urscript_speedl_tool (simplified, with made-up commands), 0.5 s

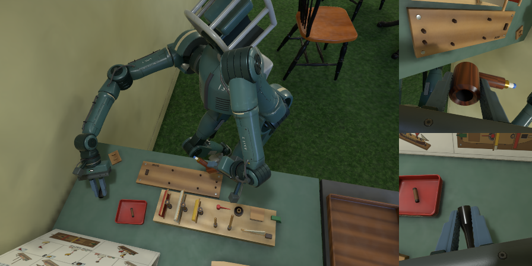R -433 900 301, 10 75 -65, -99 -1 -16, 19. L 14 808 354, -55 73 42, -72 -66 22, 40. Base. Camera 962, -5 85 53, 100 5 0

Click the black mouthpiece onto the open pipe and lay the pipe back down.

right: speedl(in_tool([0.072, -0.220, -0.118, 0.39, -0.41, -0.54]), a=5)
right: rq_move(254)
left: speedl(in_tool([0.000, 0.000, 0.000, 0.00, 0.00, 0.00]), a=5)
left: rq_move(185)
set_base([0.000, 0.000, 0.000])
